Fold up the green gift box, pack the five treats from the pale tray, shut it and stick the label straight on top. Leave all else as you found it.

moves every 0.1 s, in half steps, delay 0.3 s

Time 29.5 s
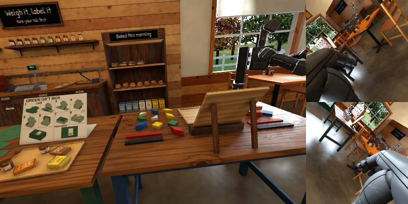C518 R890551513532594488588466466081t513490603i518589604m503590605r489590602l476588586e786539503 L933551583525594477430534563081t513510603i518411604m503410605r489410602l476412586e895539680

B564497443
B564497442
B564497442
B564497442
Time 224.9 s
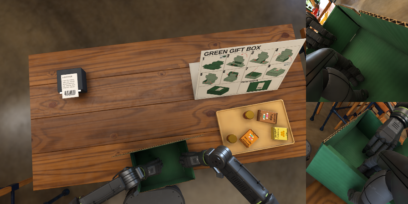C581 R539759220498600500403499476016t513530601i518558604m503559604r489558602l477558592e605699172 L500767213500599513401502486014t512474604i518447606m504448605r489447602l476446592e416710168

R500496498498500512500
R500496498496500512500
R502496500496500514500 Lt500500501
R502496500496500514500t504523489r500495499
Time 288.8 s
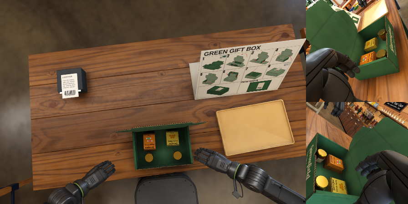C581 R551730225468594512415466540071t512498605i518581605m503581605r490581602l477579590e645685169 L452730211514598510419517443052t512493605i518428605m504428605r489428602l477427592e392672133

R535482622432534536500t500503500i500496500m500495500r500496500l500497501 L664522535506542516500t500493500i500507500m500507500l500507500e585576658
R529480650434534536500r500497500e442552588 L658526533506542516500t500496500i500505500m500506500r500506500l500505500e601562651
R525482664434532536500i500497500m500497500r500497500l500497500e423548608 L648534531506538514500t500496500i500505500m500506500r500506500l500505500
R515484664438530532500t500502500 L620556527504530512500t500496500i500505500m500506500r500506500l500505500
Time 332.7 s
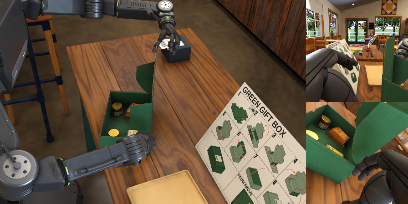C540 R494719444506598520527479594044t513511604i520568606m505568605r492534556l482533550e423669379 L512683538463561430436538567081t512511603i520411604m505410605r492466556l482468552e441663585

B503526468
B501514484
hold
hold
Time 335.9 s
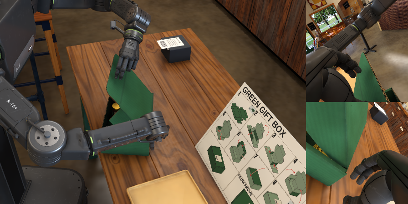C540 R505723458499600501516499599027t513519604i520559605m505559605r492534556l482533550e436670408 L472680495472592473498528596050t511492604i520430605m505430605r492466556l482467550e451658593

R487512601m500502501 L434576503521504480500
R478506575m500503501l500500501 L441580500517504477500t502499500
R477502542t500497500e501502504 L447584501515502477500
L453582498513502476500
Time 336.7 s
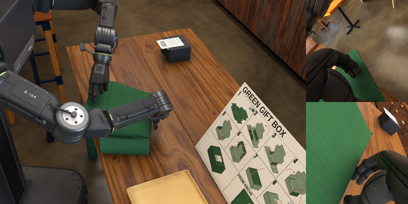C540 R506730488500600500507500600026t512520605i520558605m505559605r492534555l482533550e445673427 L451705496492600498507503600049t514492604i520430605m505430605r492466556l482467550e450659594

hold
Lt499500500
hold
L494508499500500498500
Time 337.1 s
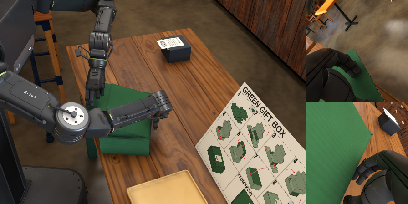C540 R506730488500600500507500600027t512520604i520558605m505559605r492534555l482533550e445673427 L449709496496600500507500600048t513491605i519430605m505430605r492466556l482467550e450660593

R496498499 L490524500500500492500i501500501
L486536499500500488500
R494498501 L484544499499500485500
L482546498499500484500
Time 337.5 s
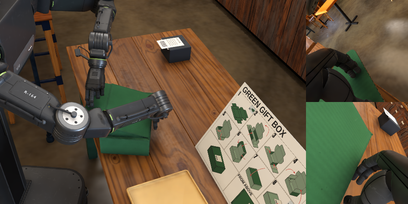C540 R506730488500600500507500600027t512520604i520558605m505559605r492534555l482533550e445673427 L449709496496600500507500600048t513491605i519430605m505430605r492466556l482467550e450661593

R494498501 L482546498499498484500e492526500
R494498501 L484546501498500479500i500499499
L488546500497500473500
R494498501 L492546500499500467500
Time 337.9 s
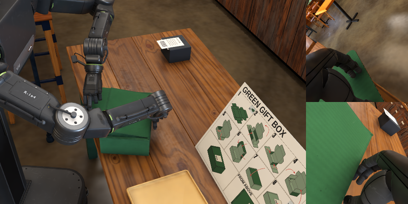C540 R506730488500600500507500600027t512520604i520558605m505559605r492534555l482533550e445673427 L447716496503600500507500600048t513491605i520431606m505430605r492466556l482467550e449665593

R494498501 L496544499498500463500
L502544500498500461500
R494500499i501501500 L506544499496500458500
R494500501 L506536501497500465500
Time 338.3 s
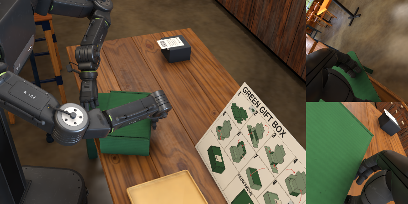C540 R505730488500600500507500600027t512520604i519558605m505559605r492534555l482533550e444673426 L446723496517598499507500600049t513491605i520430605m505430605r492466556l482467550e446670593

Li500501500
L502512500m500499502
L502506500503498496500t501500500
Ri502501500
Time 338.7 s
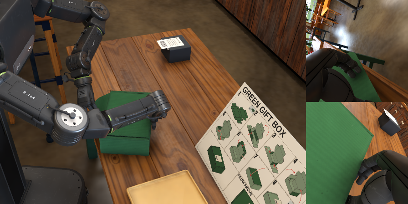C540 R505730488500600500507500600027t512520604i519559605m505559605r492534555l482533550e444673426 L447729496539592497507501600049t512491605i520430605m505431604r492466556l482467550e442679593

Lm501498502
hold
Lm501497501
L497506504502502500500
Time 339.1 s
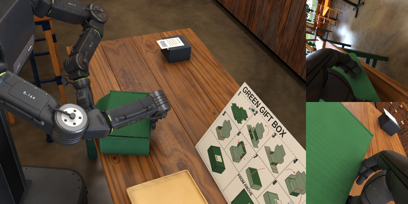C540 R505730488500600500508500600027t512520604i519559605m505559605r492534555l482533550e444673426 L448730496543590496507501600048t513491605i520430605m505431605r492466556l482467550e441680593

L486514507506508501500
R494498501 L478522510508514502500
R493498503 L478530510510514502500
L484528509508512502500
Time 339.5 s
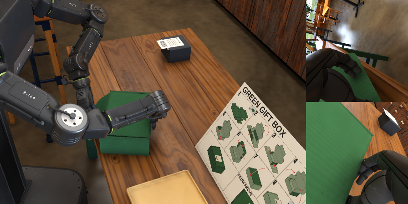C540 R505730488500600500508500600027t512520604i520559605m505559605r492534555l482533550e444673426 L448730496543590496507501600048t513491605i520430605m505431605r492466556l482467550e441680593

R493500503i502500500 L497514505506508501500m500499501
R491500502 L510494502
Ri501499500 L518476500t499500500m500500501
L525464499t497501500m499501500
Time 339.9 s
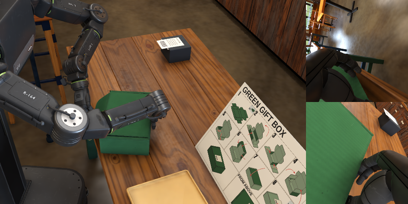C540 R505730489500600500508500600027t512520604i520559605m505559605r492534555l482533550e444673426 L444734497543590496514497599049t513491605i520430605m506429605r492466556l482467550e440680594

L529460498t495501500m498502500
L533460497
R492498500 L533462497t495501499m498503499
L535464497t495501499
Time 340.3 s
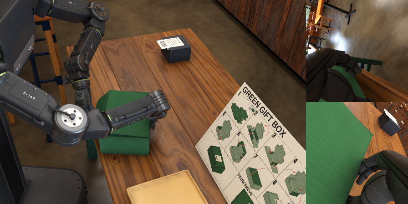C540 R504730489500600500508500600027t512520604i520559605m505559605r492534555l482533550e444674425 L446732497542591497516496599049t516490605i520431605m507428606r492466556l482467550e442678594

L535466497t495501499e521462498
L537470498m499503500
R494498501i502501501 L537476498t496500500
L535480497t496500500
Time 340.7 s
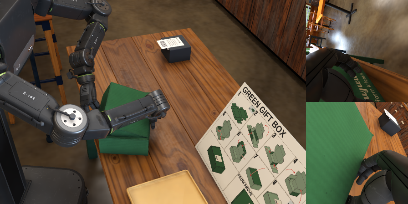C540 R504730489500600500508500600027t512520604i520558605m505559605r492534555l482533550e444674425 L451726497542591497516496599049t514491604i520430605m505429605r492466556l482467550e445673594

hold
R494500501i501500500 L513490499
R494500501 Lt497499500m500499500
Ri501500499 Lm501499500l499500500
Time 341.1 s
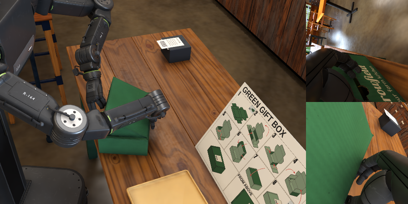C540 R504730489500600500508500600027t512520604i520559606m505559605r492534555l482533550e444674425 L457722497542591497516496599049t512492604i520431605m505431605r492466556l482467550e447668593

Lt498499500
hold
Lt498499500
Ri501502500 L496498499501494515500l500499501
L488494498499488533500
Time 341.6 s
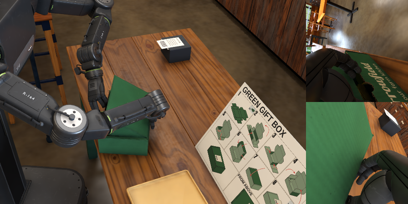C540 R504730489500600500508500600026t512520604i520558605m505559605r492534555l482533550e444674425 L458721497543590497516496599049t512492604i520430605m505431605r492466556l482468550e448667594

R494498501 L484492499500486549500t499499500
L484494499502488558500t501499500
Ri502502501 L488502500502492547500t502500500
L490516500501496527500
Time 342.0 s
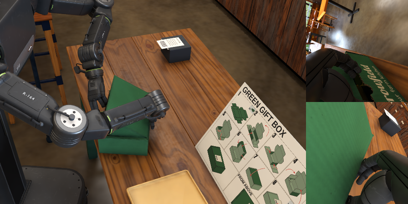C540 R504730489500600500508500600026t512520604i520558605m505559605r492534555l482533550e444674425 L457720496534594498513498599048t510491604i520431605m505431605r492466556l482467550e448666593

L494532501501498506500
L496542499500498490500
L498546500499498484500
L498544500500498482500
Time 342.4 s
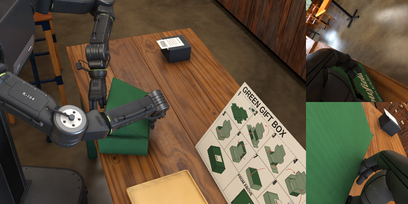C540 R504730489500600500508500600027t512520604i520559606m505559605r492534555l482533550e444674425 L453721496513599499510500600048t512491604i520431605m505431605r492466556l483467550e449664593

L500542500499498484500
Ri502501500 L500538500499498485500
L500530500500498488500l499500500
hold
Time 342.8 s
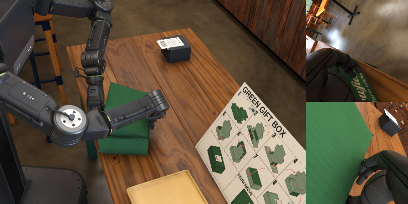C540 R504730489500600500508500600027t512520604i520559606m505559605r492534555l482533550e444674425 L453728496523597498510499600048t512491604i520431605m505431605r492466556l483467550e447669593

hold
hold
L502500500500500502500l499501501
hold
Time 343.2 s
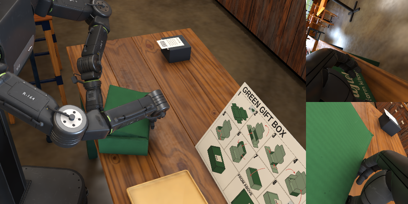C540 R504730489500600500508500600027t512520604i520559606m505559605r492534555l482533550e444674425 L453733496530595498509499600048t512491604i520431605m505431605r492466556l482467550e445674593

hold
hold
L487482501501498504500e506486499
Ri502500499 L477460501500498508500e510474502
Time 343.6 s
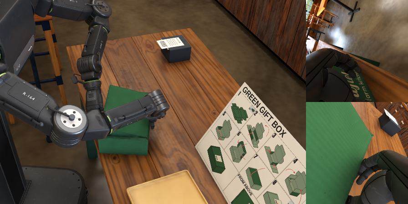C540 R504730489500600500508500600027t512520604i520559606m505559605r492534555l482533550e444674425 L453733496530595498509499600048t512491604i520431605m505431605r492466556l482468551e445675593

L481420502501496515500
L494386501500496520500l500500499
Ri500501500 L515374499501496523500
L531382496502496521500
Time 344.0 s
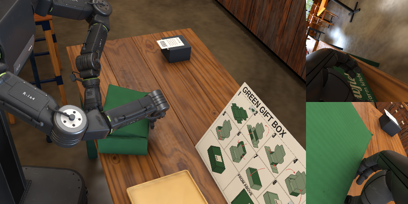C540 R503730489500600500507500600027t512520604i521559605m505559605r492534555l482533550e444674425 L451729497528596498509499600048t512491604i520431605m505431605r492466556l481468551e445673593

Ri499501501 L558412496501498516500
L577446494
L573492495
L552528496
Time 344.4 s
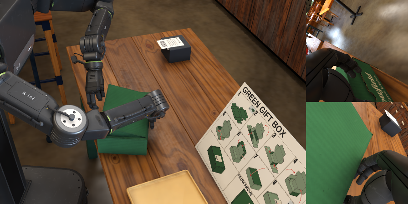C540 R503730489500600500507500600027t512520604i521559605m505559605r492534555l482533550e444674425 L454710497517599499506499600048t512491604i520431605m505431605r492466556l481468550e449661594

Ri500499500 L525552499
L504558501
L494556501
R498494498 L490552500
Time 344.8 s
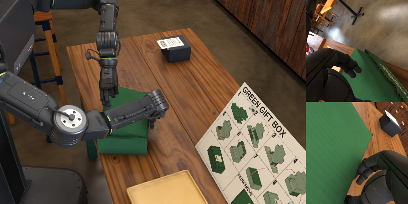C540 R503730489500600500507500600027t512520604i520560606m505559605r492534555l482533550e444674425 L465709496514599499506500600048t512491604i520431605m505431605r492466556l481468550e451656592

R506474491 L492544500
R515448479 L494530501
R509420457 L497496505500498500500i499499501e502492502
R493402435 L499460514500496500500
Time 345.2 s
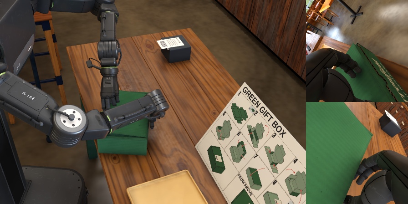C540 R503730489500600500507500600027t512520604i520559605m505559605r492534555l482533550e444674425 L464719496514599499506500600048t512491604i520431605m505431605r492466556l481468550e450662592

R471406412 L506444542499492504500
R452420396e457464403 L513446574500486508500i500501500
R437442381e440470396 L517456604500482510500
R426458372 L520462619500480512500
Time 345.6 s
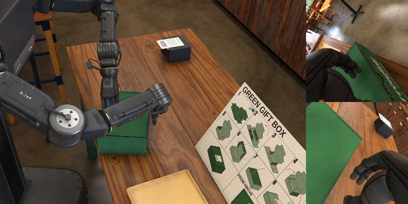C540 R505717481501600500507500600027t512520604i520559605m505559605r492534556l482533550e444669420 L464718497514599499505500600048t512491604i519430606m505431605r492466556l481468550e450662592

R419468367 L523466625500478512500
R421474371 L525468626500478512500
R442482408 L524468628501476513500
R467490450 L522470621501478513500
